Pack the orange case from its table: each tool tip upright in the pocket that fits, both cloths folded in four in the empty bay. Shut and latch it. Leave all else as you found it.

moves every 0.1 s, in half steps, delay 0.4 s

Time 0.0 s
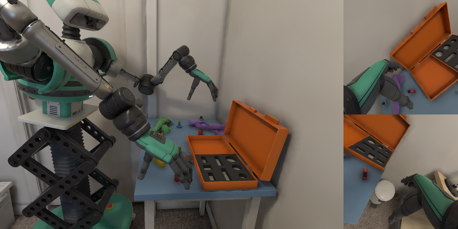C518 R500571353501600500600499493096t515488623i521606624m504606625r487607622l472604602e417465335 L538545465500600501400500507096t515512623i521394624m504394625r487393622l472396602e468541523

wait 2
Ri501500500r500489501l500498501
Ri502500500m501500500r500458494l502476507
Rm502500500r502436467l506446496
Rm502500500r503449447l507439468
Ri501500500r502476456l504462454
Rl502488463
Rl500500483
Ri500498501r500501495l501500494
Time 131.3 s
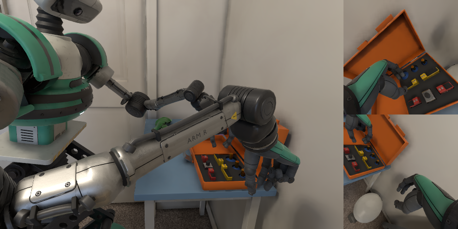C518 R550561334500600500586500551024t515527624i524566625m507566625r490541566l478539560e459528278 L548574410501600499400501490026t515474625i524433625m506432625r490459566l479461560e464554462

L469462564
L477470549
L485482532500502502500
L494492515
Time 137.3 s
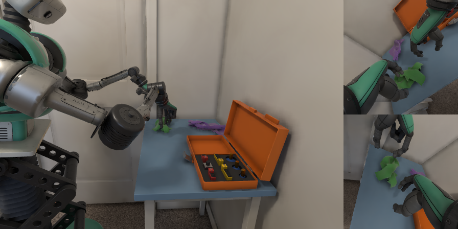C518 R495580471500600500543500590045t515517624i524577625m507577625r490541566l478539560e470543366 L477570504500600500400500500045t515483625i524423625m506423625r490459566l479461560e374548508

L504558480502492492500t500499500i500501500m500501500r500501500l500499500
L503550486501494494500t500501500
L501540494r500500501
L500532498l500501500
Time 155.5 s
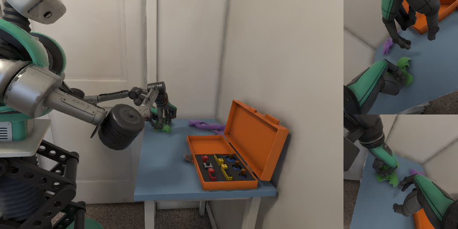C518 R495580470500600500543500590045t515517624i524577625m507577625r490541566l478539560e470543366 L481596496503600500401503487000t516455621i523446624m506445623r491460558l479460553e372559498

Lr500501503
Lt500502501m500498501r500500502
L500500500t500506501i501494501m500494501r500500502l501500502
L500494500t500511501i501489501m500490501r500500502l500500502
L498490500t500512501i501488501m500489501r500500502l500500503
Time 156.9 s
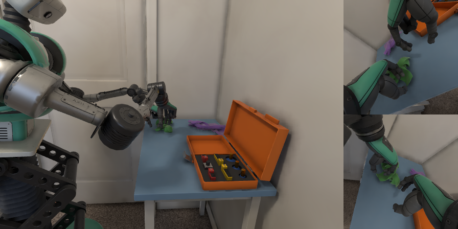C518 R495580470500600500543500590045t515517624i524577625m507577625r490541566l478539560e470543366 L479592496503600500401503487026t515474625i524433626m506432625r490459565l478460559e371558499

hold
hold
L498500500500504500500
L498500500500510500500
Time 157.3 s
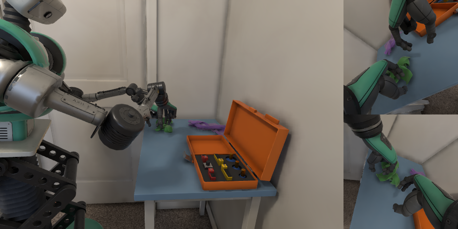C518 R495580470500600500543500590045t515517624i524577625m507577625r490541566l478539560e470543366 L478591496503600500401503487026t515474625i524433626m506432625r490460566l479461560e369558500

L498500500500518500500
L498502500500524498500
L498504500500530498500
L498504500500530500500
L498504500500528500500
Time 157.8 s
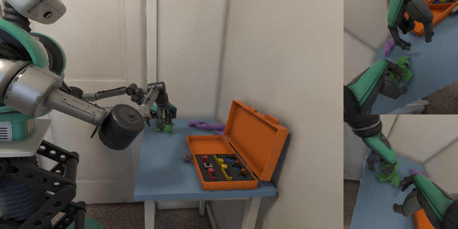C518 R495580470500600500543500590045t515517624i524577625m507577625r490541566l478539560e470543366 L478591496503600500400503492026t515474625i524433626m506432625r490460566l479461560e369557500

L498506500498524500500
L498508500498516500500
L498510500500508500500
L498510498
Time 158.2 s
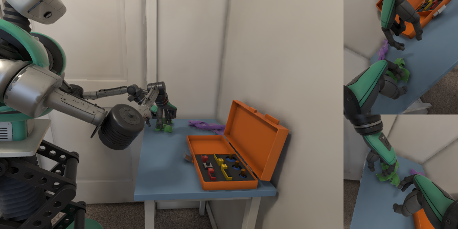C518 R495580470500600500543500590045t515517624i524577625m507577625r490541566l478539560e470543366 L478592496503600500401503513026t515474625i524433626m506432625r490460566l479461560e369555503

L500512498
L500510500
L500506500
hold
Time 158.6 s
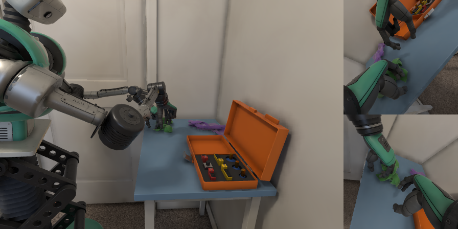C518 R495580470500600500543500590045t515517624i524577625m507577625r490541566l478539560e470543366 L477594496503600499403504523026t515474625i524433626m506432625r490460566l479461560e369554504

hold
L500500500
L500496500
L500492500
L500486500500496500500
L498486498500490500500
L499488496500484500500
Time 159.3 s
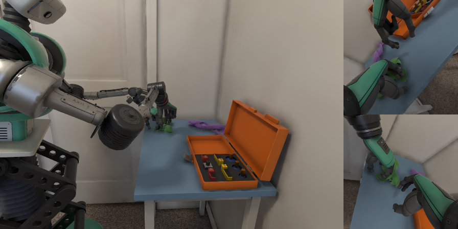C518 R495580470500600500543500590045t515517624i524577625m507577625r490541566l478539560e470543366 L477596496503600499403503523026t515474625i524433626m506432625r490460566l479461560e369554503

L499492494500478500500
L499496494500474500500
L499496494500470500500
L499496494500470500500
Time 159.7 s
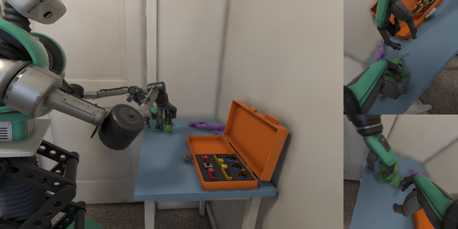C518 R495580470500600500543500590045t515517624i524577625m507577625r490541566l478539560e470543366 L477594496503600499402504520026t515474625i524433626m506432625r490460566l479461560e369554504

L500498492500470500500
L500498492500470500500
L499498494500470500500
L501500494500470500500
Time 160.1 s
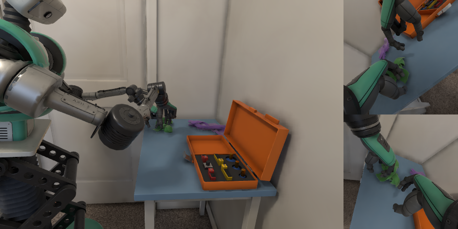C518 R495580470500600500543500590045t515517624i524577625m507577625r490541566l478539560e470543366 L477592494504600500400504501026t515474625i524433626m506432625r490460566l479461560e368556502

L503500495502470502500
L501500494502470502500
L501500494500470500500
L501502494500470500500
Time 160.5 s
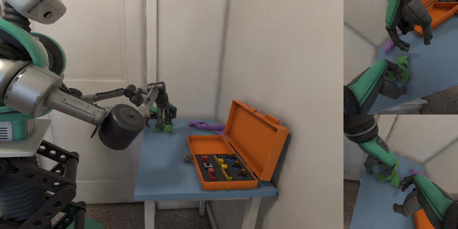C518 R495580470500600500543500590045t515517624i524577625m507577625r490541566l478539560e470543366 L477592493504600500402504478026t515474625i524433626m506432625r490460566l479461560e368560498

L503504496500474500500
L503504496502480500500
L501508496502488502500
L500510498500494500500
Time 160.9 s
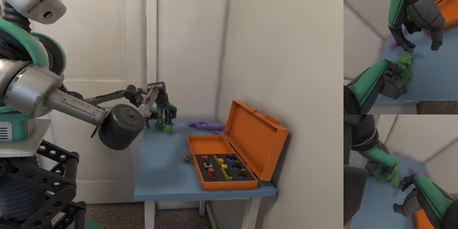C518 R495580470500600500543500590045t515517624i524577625m507577625r490541566l478539560e470543366 L478592492504600501410504457026t515474625i524433626m506432625r490460566l479461560e371563493

L500512500500498500500
L498510500
L498508500
L500506500
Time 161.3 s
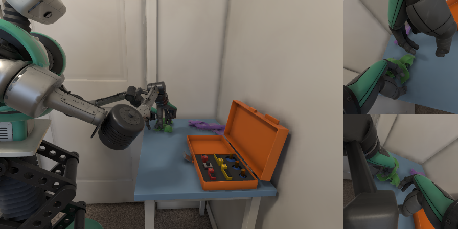C518 R495580470500600500543500590045t515517624i524577625m507577625r490541566l478539560e470543366 L478593491503600502417504444026t515474625i524433626m506432625r490460566l479461560e374566489

L500502500
hold
hold
Lt500494500i500506500m500505500
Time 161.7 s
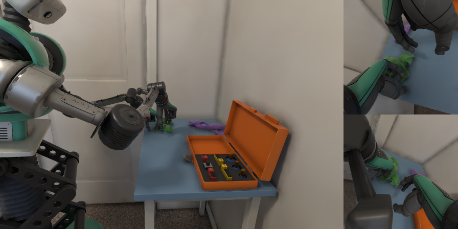C518 R495580470500600500543500590045t515517624i524577625m507577625r490541566l478539560e470543366 L478596491503600502418504443026t515474625i524433626m506432625r490460566l479461560e373566489

hold
Lt500494500i500507500m500505500
Lt500495500i500507500m500505500
Lt500495500i500507500m500505500
Lt500495500i500508499m500505500
Lt500495500i500508499m500505500
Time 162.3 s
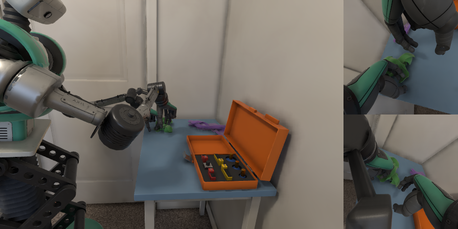C518 R495580470500600500543500590045t515517624i524577625m507577625r490541566l478539560e470543366 L478596491503600502418504443019t515470625i524436626m506436625r490460566l479461560e374566489

Lt500495500i499507499m500505500
Lt500494500i499506499m500505500
Lt500493500i499506499m500505500
Lt500491499m500506500
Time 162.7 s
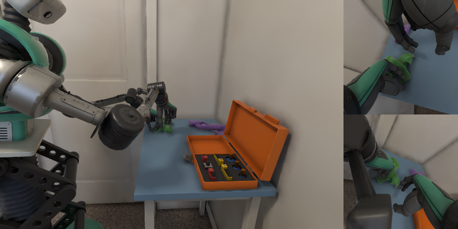C518 R495580470500600500543500590045t515517624i524577625m507577625r490541566l478539560e470543366 L478596491503600502418504443006t515464625i524444626m506442625r490460566l479461560e374566489

Lt500496499m500507499
Lt501492497m500503498
Lt502487496i499503499m500505497r500500499l500500499
Lt502483495i499504499m499507496r500500497l501500497
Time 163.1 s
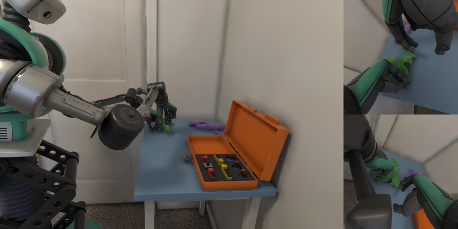C518 R495580470500600500543500590045t515517624i524577625m507577625r490541566l478539560e470543366 L478595491503600502418504443000t515462626i524449626m506446626r490460566l479461560e374566489

hold
Lr500500497
Lr500500497l501500497
hold
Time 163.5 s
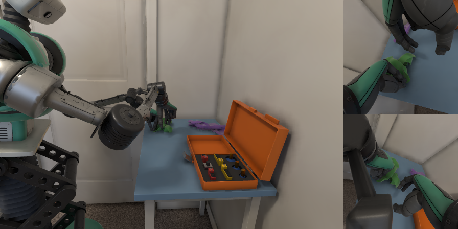C518 R495580470500600500543500590045t515517624i524577625m507577625r490541566l478539560e470543366 L478595491503600502418504443000t514461625i523454624m507447626r490460566l479461560e374566489

Lr500500497
Lr500500497l500500498
Ll500500498
L500500500500502500500r500499498l500499498
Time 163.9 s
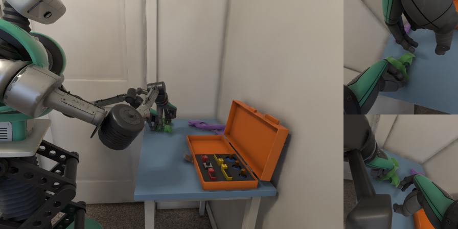C518 R495580470500600500543500590045t515517624i524577625m507577625r490541566l478539560e470543366 L478595491503600502418504443000t513459625i524454624m506447626r490460562l479461556e374566489

L500496500500506500500e498492512
L500490500500508500500r499499499l500499499
L500484500500510500500r499499499l500499499
L500480500500510500500
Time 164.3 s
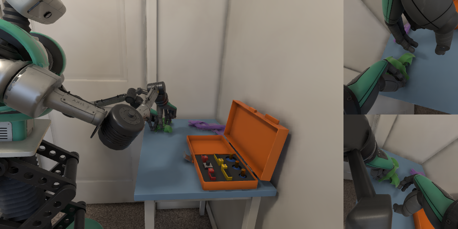C518 R495580470500600500543500590045t515517624i524577625m507577625r490541566l478539560e470543366 L478595491503600502418504443000t513459625i524454624m506447626r490460558l479461553e374566489

L500480500500510500500r500499499l500499499
L500482500498510500500r500499499
L500486500498508500500l500499499
L500488500500506500500r500498499
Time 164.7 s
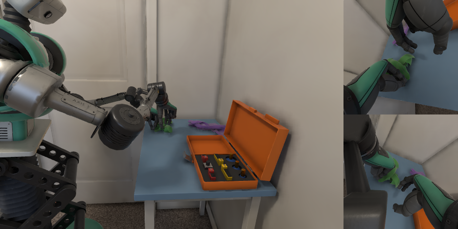C518 R495580470500600500543500590045t515517624i524577625m507577625r490541566l478539560e470543366 L478593491503600502414504448000t514458625i524454624m506447627r490459557l479460552e373565491

hold
L500496500
hold
hold
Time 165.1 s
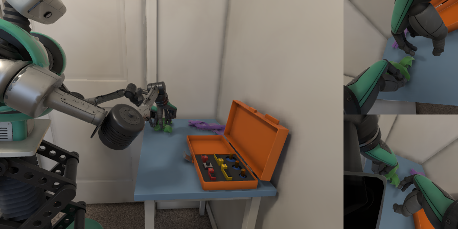C518 R495580470500600500543500590045t515517624i524577625m507577625r490541566l478539560e470543366 L478590491503600501411503454000t514458625i524454624m506447627r490458556l478459551e373563493

hold
R500498498 L500500500500504500500
R501498494 L500500500500510500500
R500498490 L500500500500518500500
R499498485 L498498500500524500500
R500498482500502500500 L500496500500526498500
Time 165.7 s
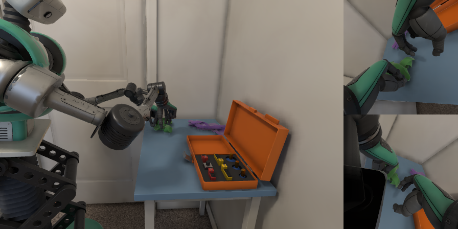C518 R495580470500600500543500590045t515517624i524577625m507577625r490541566l478539560e470543366 L478589491503600502411504455000t514458625i524454624m506447627r490457556l478458550e373563493

R503498478500504500500 L502492500500524498500
R503498474500504500500 L504484503500520498500
R502496470500504500500e508498471 L504476503500518498500
R503494466500504500500 L505472503500514498500
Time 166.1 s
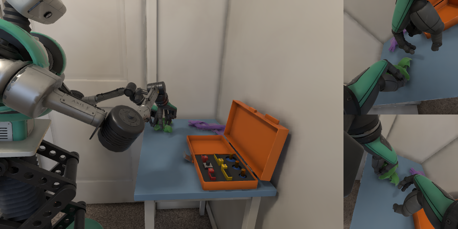C518 R495579468500600500543500590045t515517624i524577625m507577625r490541566l478539560e470543364 L478589491503600501405503468000t514458625i524454624m506447627r490457556l478458550e372561496

R503494466500504502500 L507468504498512498500
R501496467500504502500 L507466504498512498500
R500496469500504500500 L505468503500512498500
R502496472500504500500 L505468505501512496500
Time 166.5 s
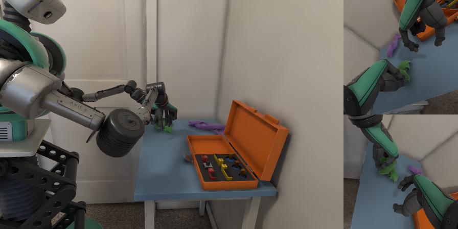C518 R496579462501600500546500589045t515517624i524577625m507577625r490541566l478539560e471544358 L479586492505600501402505483000t514458625i524454624m506447627r490457556l478458550e371559499

R503496476 L505468505499510496500
R502498480500502500500 L505468503498510498500
R501498484 L505472503500510498500
R500498490 L505480503500508498500
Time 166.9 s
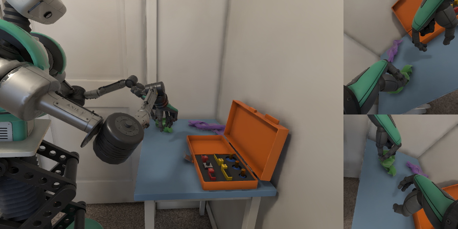C518 R496578455500600500549500587045t515517624i524577625m507577625r490541566l478539560e472545351 L480579492506600501401507491000t514458625i524453624m506447627r490457556l478458550e373556501

R500498492 L504486501
L502492500500502500500
hold
L498500500
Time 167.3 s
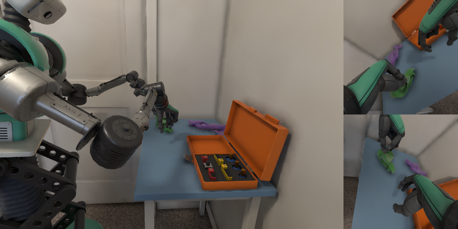C518 R497577451500600501550499587045t515517624i524577625m507577625r490541566l478539560e472545347 L482572493509600500400509499000t514458625i524453624m506447627r490457556l478458550e374554503

hold
hold
R500500500500502500500 L500494500
L502488498500500498500
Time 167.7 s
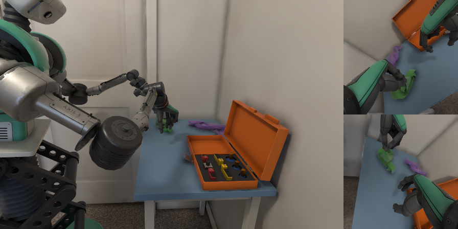C518 R497577451500600500550500587045t515517624i524577625m507577625r490541566l478539560e472545346 L482571493509600500400509500000t514458625i524453624m506447627r490457556l478458550e375553504

L502478498501498496500
L503468496501496496500
L505462497501496496500
L505460497499496496500
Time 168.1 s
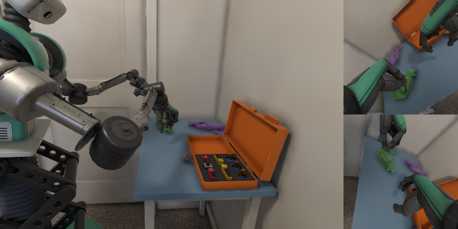C518 R497577451500600500551500586045t515517624i524577625m507577625r490541566l478539560e472545346 L482570493509600500400509500000t514458625i524453624m506447627r490457556l478458550e375553504

L505460497499496494500
L505458497
L505458497501498496500
R500498500 L505458495501496494500
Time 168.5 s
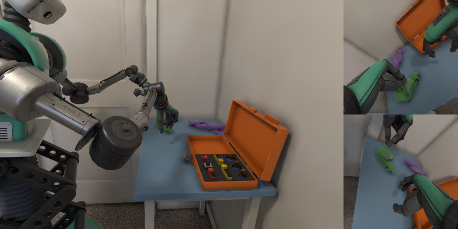C518 R497577451500600500551500586045t515517624i524577625m507577625r490541566l478539560e472545346 L483564493512599500401512498000t514458625i524453624m506447627r490457556l478458550e377552504

L505460495501496494500
L505460497499496496500
L503462496499496496500
L503466496501498496500
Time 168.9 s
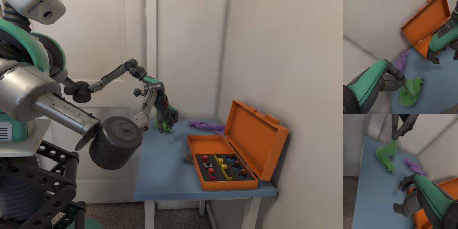C518 R497578451500600500551500586045t515517624i524577625m507577625r490541566l478539560e472545346 L484555492516599501401516495000t514458625i524453624m506447627r490457556l478458550e379551505

L503474496501498496500
L502482498
hold
hold
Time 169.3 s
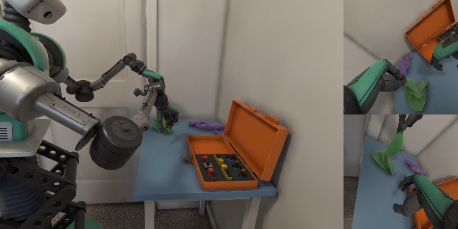C518 R497577451500600500551500586045t515517624i524577625m507577625r490541566l478539560e472545347 L485547491519598501402519493000t514458625i524453624m506447627r490457556l478458550e383549506

hold
hold
hold
L498500500
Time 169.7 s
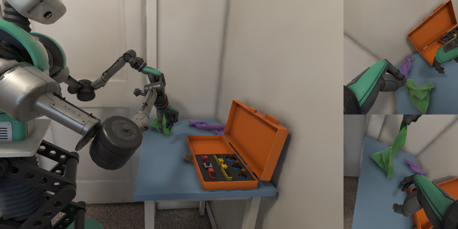C518 R497577451500600500551500586045t515517624i524577625m507577625r490541566l478539560e472545347 L486544491521598502402521492000t514458625i524453624m506447627r490457556l478458550e384548506

hold
hold
hold
L500494500500500498500
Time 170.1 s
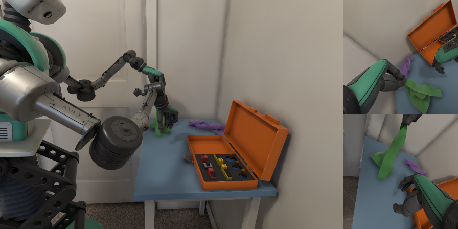C518 R497577451500600500551500586045t515517624i524577625m507577625r490541566l478539560e472545347 L486544491521598502402521492000t514458625i524453624m506447627r490457556l478458550e384548506

L500486498
L500474498501500496500
L503466496501500494500
L503460496501500494500
L503458496499500494500
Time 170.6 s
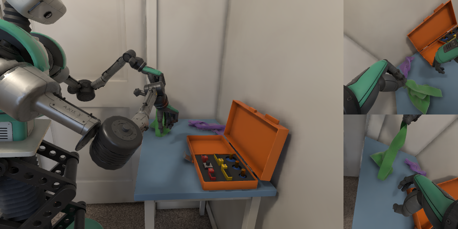C518 R497577451500600500551500586045t515517624i524577625m507577625r490541566l478539560e472545347 L486543491521598502403521492000t514458625i524453624m506447627r490457556l478458550e384548506

L503456496500500492500
L503456495502500492500
L503456495501500494500
L503458495499500494500
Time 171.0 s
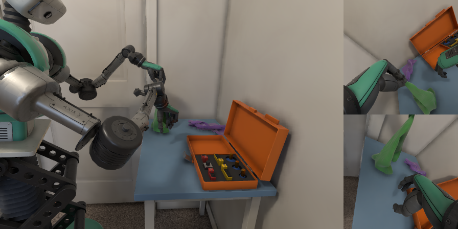C518 R497577451500600500551500586045t515517624i524577625m507577625r490541566l478539560e472545347 L487536490525597502403525492000t514458625i524453624m506447627r490457556l478458550e386547506

L503460496499500494500
L503462496501500494500
L503472496501500494500
L500482498
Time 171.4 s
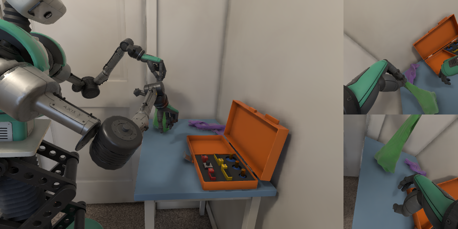C518 R497577451500600500551500586045t515517624i524577625m507577625r490541566l478539560e472545347 L488526490530595503405530492000t514458625i524453624m506447627r490457556l478458550e390544507

hold
L500496500
hold
hold
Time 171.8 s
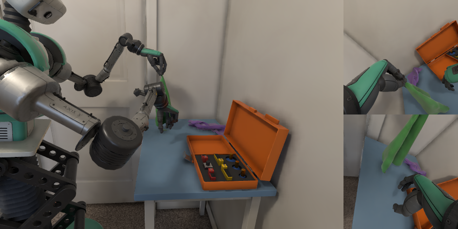C518 R497577451500600500551500586045t515517624i524577625m507577625r490541566l478539560e472545347 L488520489534594503406534492000t514458625i524453624m506447627r490457556l478458550e393542507

hold
hold
hold
hold
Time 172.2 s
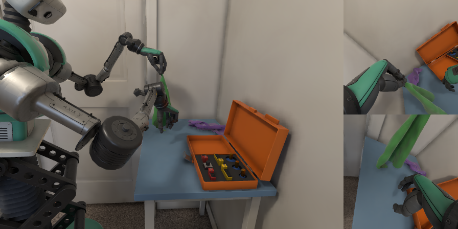C518 R497577451500600500551500586045t515517624i524577625m507577625r490541566l478539560e472545347 L488519489534594503406534492000t514458625i524453624m506447627r490457556l478458550e394542507

hold
hold
hold
hold
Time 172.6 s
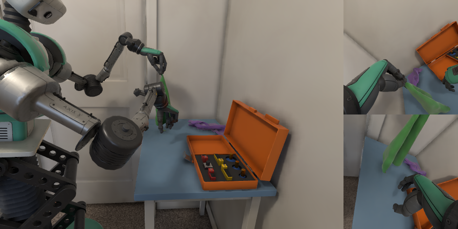C518 R497577451500600500551500586045t515517624i524577625m507577625r490541566l478539560e472545347 L488519489534594503406534492000t514458625i524453624m506447627r490457556l478458550e394542507

hold
hold
hold
hold
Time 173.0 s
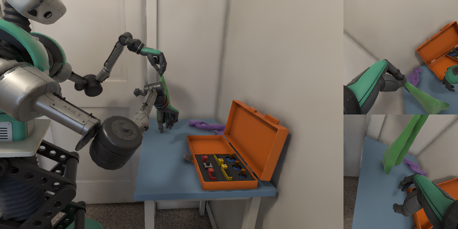C518 R497577451500600500551500586045t515517624i524577625m507577625r490541566l478539560e472545347 L488519489534594503406534492000t514458625i524453624m506447627r490457556l478458550e394542507

hold
hold
hold
hold
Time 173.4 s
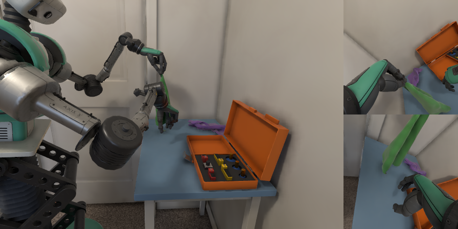C518 R497577451500600500551500586045t515517624i524577625m507577625r490541566l478539560e472545347 L488519489534594503406534492000t514458625i524453624m506447627r490457556l478458550e394542507

hold
hold
hold
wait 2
R498498500504502503500
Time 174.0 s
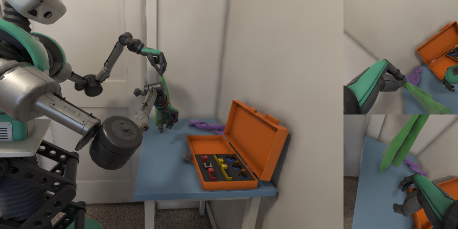C518 R497577451500600500551500586045t515517624i524577625m507577625r490541566l478539560e472545347 L488519489534594503406534492000t514458625i524453624m506447627r490457556l478458550e394542507

R498498498507504504500 L500498500
R496496497513510507500 L500494500
R495494497518514510500 L500492498
R493492496522516511500 L500492498500500498500
R493492494522518511500 L500490500
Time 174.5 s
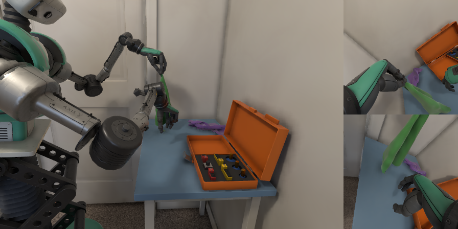C518 R497577451500600501551499586045t515517624i524577625m507577625r490541566l478539560e472545346 L488519489534594503406534492000t514458625i524453624m506447627r490457556l478458550e394542507

R493494496522518513500 L500488500500500498500
R493494496524516513500 L500488500
R493494496524516511500 L502488500500500498500
R491494496524518511500 L502486498
